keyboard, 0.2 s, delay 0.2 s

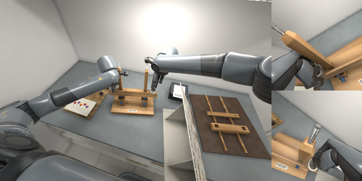R 108 506 472, -21 88 -42, 20 46 87, 1, tips 16 40 123, 24 51 125, 6 64 124, -13 40 62. L -138 524 483, -8 97 -21, 10 -20 -97, 46, tips 17 -16 124, 26 -78 125, 6 -78 125, -13 -40 67. Base. Head 17 49. Camera 684, 0 75 66, 100 0 0

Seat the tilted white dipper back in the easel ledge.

R> d1 r3 w1 x1 L> r1 z5
